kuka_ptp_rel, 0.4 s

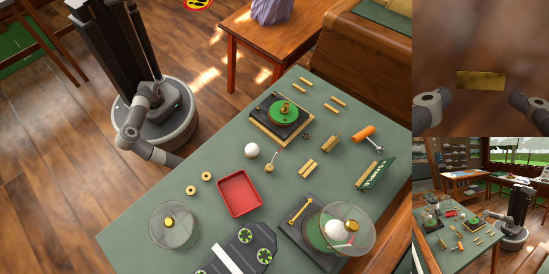R joints 58 71 55 100 -91 63 -106, 585 -164 62, 0 0 -100, -50 87 0, 66, tips 0 -45 176, 30 125 157, 0 44 178, -30 125 157. Torso joints 71. Base. Camera 980 -382 1501, -37 31 -88, 74 66 -8

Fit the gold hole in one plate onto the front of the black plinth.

PTP_REL {A1 -1.40, A2 2.16, A3 -2.23, A4 -0.94, A5 -1.71, A6 -2.41, A7 2.28}
GRIP(65.8)
